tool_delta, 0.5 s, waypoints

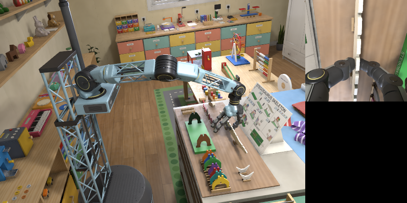R 386 986 1328, -7 100 -1, -99 -7 -8, 0, tips 0 -12 175, 30 113 166, 0 10 177, -30 113 166. Camera 1071, -6 48 87, 99 12 0

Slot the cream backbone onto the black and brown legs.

R490540407500498526500t500527484i500485509m500458472r500486508
